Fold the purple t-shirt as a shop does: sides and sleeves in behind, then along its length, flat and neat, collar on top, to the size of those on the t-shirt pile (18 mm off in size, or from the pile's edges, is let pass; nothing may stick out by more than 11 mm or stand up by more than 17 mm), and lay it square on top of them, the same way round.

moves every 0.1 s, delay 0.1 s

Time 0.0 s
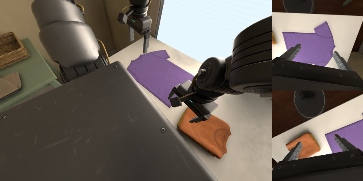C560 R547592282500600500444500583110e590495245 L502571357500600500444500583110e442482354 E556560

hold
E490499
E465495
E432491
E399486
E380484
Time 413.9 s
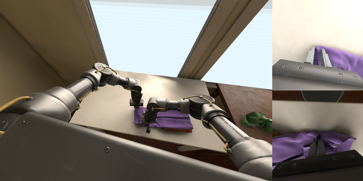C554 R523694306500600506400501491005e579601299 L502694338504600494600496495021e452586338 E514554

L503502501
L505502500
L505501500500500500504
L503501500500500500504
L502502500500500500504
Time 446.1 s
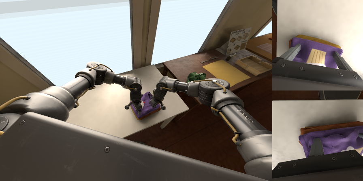C554 R539682338496600499417496444000e585582308 L500683333500600500451500587109e446585340 E514554

R509501502
R510501502
R510501502
R509500502
hold
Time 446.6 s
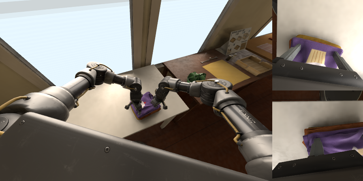C554 R543682338496600499417496444000e587581307 L500683333500600500451500587109e446585340 E514554

hold
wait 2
R502501501
R504502502
R506502503
R506502503
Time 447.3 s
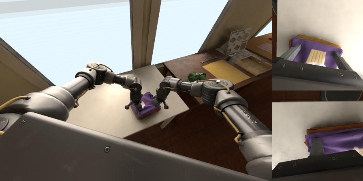C554 R545682339496600499417496444000e588581307 L500683333500600500451500587109e446585340 E514554

R506501503
R506501503
R505501503
hold
hold
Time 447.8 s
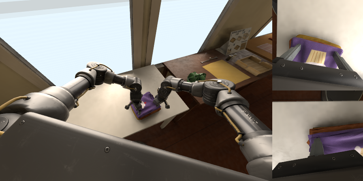C554 R547682340496600499417496444000e589581307 L500683333500600500451500587109e446585340 E514554

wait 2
R503500501501500500500
R506500503
R509500505
R509500506
R509499505
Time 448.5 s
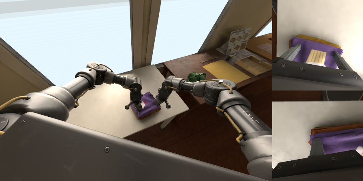C554 R549682341496600500417497444000e591581306 L500683333500600500451500587109e446585340 E514554

R507496504
R505491504
R501485504
R499481506
R498479509499500501500
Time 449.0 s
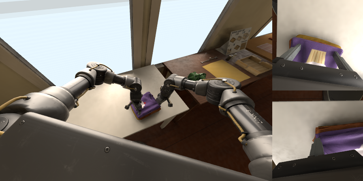C554 R551678343496600500417497444000e593577307 L500683333500600500451500587109e446585340 E514554

R494479513
R488480517500500501500
R481482522e477486510
R475485525501500501500e469488511
R473489526
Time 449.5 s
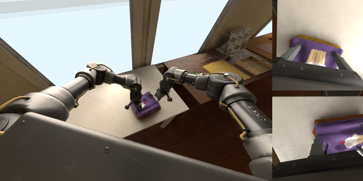C554 R546669350495600500417496444000e585571311 L499683333500600500451500587109e446585340 E514554

R473494524501500501500
R474499521502500501500
R475501520
R476503518502500500500
R477504516502500500500
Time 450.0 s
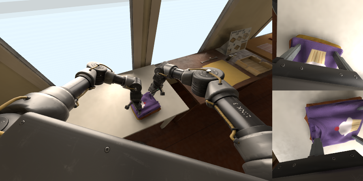C554 R534667360493600502417495444000e567572313 L500683333500600500451500587109e446585340 E514554

R480506513
R483506511501500501500
R490505507
hold
R500501501
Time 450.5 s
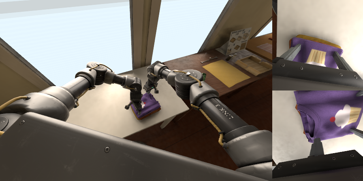C554 R526669365492600504418496444000e554574312 L500683333500600500451500587109e447585340 E514554

hold
hold
R502500500501497500530
R503499499501493499500
R505499499500490499500
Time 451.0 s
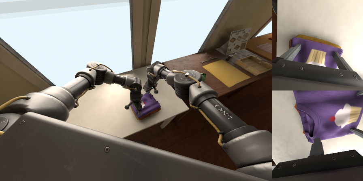C554 R527669365492600504419496442000e557574312 L500683333500600500451500587109e447585340 E514554

R505499498500488499500
R506499498500487500500
R507499498500486500500
R508499498500485499500
R507499497500483499500
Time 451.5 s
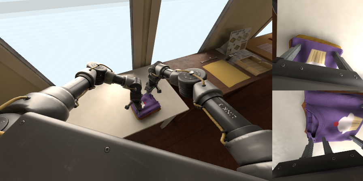C554 R530668364492600503432497427030e560572313 L500683333500600500451500587109e446585340 E514554

R507499497500482499500
R507499497500482499500
R508500497501482499500
R508500497501481499500
R508500496500481500500e509491502
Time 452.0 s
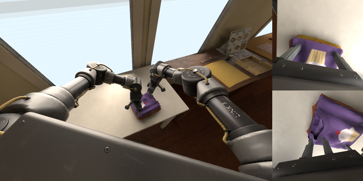C554 R533668362494600502456499410030e564570313 L500683333500600500451500587109e446585340 E514554

R507500496500480500500
R507501496500480499500
R507501497500480499500
R506501496500480500500
R506502496500480500500e508499499
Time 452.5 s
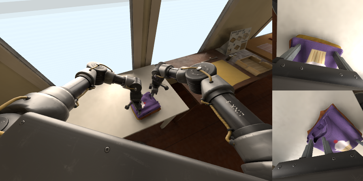C554 R536668361494600500487499401030e567566314 L500683333500600500451500587109e446585340 E514554

R506502496500481500500
R506503497500481500500
R506502497500482500500
R505503496501482500500e507502500
R505503497501484500500
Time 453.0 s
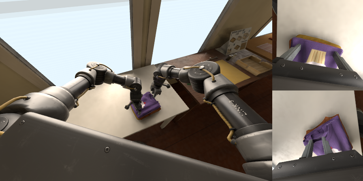C554 R539669358494600499519500402030e570566314 L500682333500600500451500587109e446585340 E514554

R504504497500484500500
R504503497500485499500
R503503497500487499500
R503503498500488500500e504503499
R502503498500490500500
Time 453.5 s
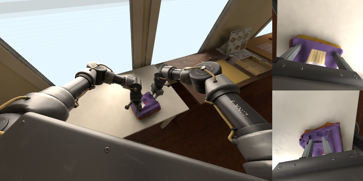C554 R541670357496600498542500409030e571566314 L500683333500600500451500587109e446585340 E514554

R502502499500494500500
hold
hold
hold
hold
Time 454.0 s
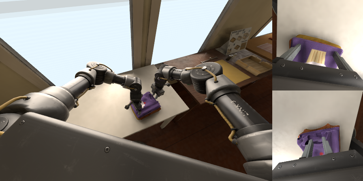C554 R541670356496600498548500412030e571566314 L500682333500600500451500587109e446585340 E514554

R499502500501500499540
R498504500501499497540
R498507500501499497540
R499508500501500498539
R500510500
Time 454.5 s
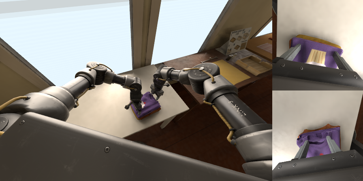C554 R541672356499600499549500413074e569568314 L500682333500600500451500587109e447585340 E514554

R500510500500500500500e498511497
R500509501e497513496
R500508501
hold
R500503500
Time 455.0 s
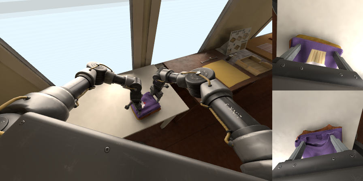C554 R541677356499600499549500413084e568573313 L500683333500600500451500587109e446585340 E514554

hold
hold
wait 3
R501503502500500500507
R502507502501500499500
R502509502
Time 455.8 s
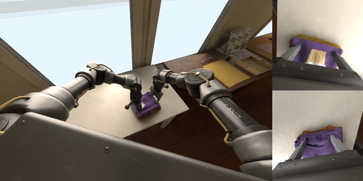C554 R541678356499600500549500413088e567574312 L500683333500600500451500587109e446585340 E514554

R502508502
R501505503
hold
hold
hold
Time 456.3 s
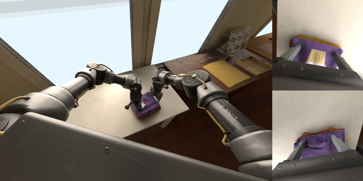C554 R541680357500600500549500413091e566575312 L500683333500600500451500587109e446585340 E514554

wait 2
R501503501500500500504
R501505501
R501507501e495510498
R501506501e495510498
Re495508498
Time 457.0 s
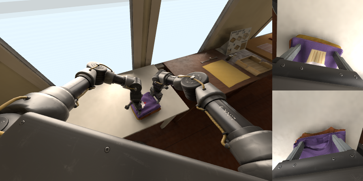C554 R542682357500600500549500413095e565578311 L500683333500600500451500587109e446585340 E514554

hold
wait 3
R501502502499501499508
R502502504
R503502504
R503502504
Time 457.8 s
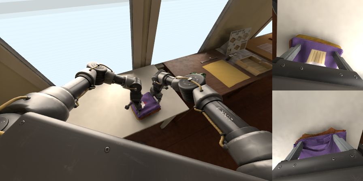C554 R542682358500600499548499412103e562580311 L500683333500600500451500587109e446585340 E514554

hold
hold
hold
R502501501501499500507
R503501500
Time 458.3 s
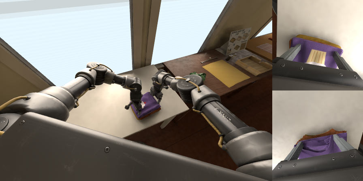C554 R543683359500600500548500413108e562580311 L500683333500600500451500587109e447585340 E514554

R504501500501499501500
R503501500
R503501500
hold
hold
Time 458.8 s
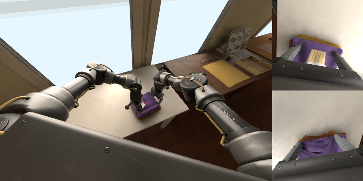C554 R544683359499600501549501413110e565579311 L500683333500600500451500587109e446585340 E514554

hold
R500495500
R500488500500501499500
R499481499
R497478497
R493477496
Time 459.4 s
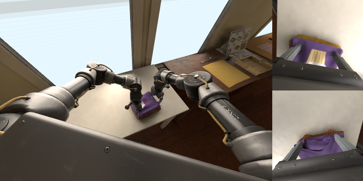C554 R544677358500600501548501413110e569574312 L500683333500600500451500587109e446585340 E514554

R488478493
R486481492
R486484492
R490490495
hold
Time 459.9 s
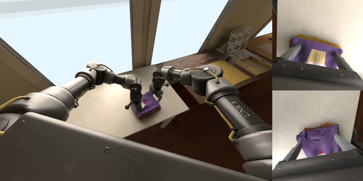C554 R538668355500600501548501412110e572568314 L500683333500600500451500587109e446585340 E514554

hold
hold
hold
R501500500499501500500 L499499500
R501499500499502500500 L499495500
R501498500500503500500 L499492500
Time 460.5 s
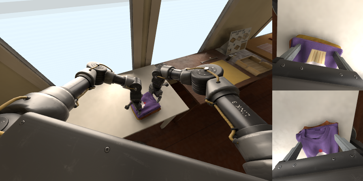C554 R538668354500600500547500412110e571568313 L499682333500600500451500587109e446584340 E514554

R501498500500503500500 L499490500
R502497499500503500500 L499489500
R502497498499504500500 L498488500
R502498498500505500500 L498489500500502500500
R501500498500507500500 L498490500500505500500
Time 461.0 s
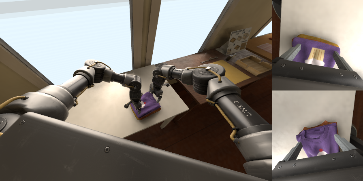C554 R539667354500600500542500409110e573568313 L499677333500600500452500587109e445581341 E514554

R501500497500509501500 L498491501500509500500
R501500495500512501500 L498492503500513500500
R502500494500514500500 L497492505500515500500
R501500493500514500500 L497492505500516500500
R501500495500510500500 L497494503500511500500
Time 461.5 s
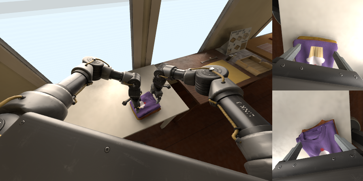C554 R539667352500600500524500403110e576569313 L498673334500600500470500595109e443578342 E514554

hold
hold
hold
R500499497500506500495 L498496504499506500495
R500499493500512500500 L497492508499513500500
R501499490500516500495 L495490511500517500495
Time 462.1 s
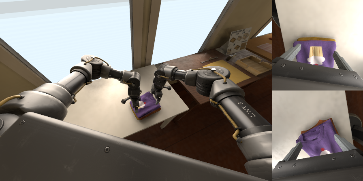C554 R540667350500600500516500401105e578570312 L497672336500600499479501598104e442575343 E514554

R502500489500517500495 L495492511500518500495e496486504
R502500489501517500500 L495493512500519499495e496486504
R501500489501517501495 L496494512499519499495
R501500489500517501495 L495495512500519500495
R502500489500518500500 L495496511500519500495
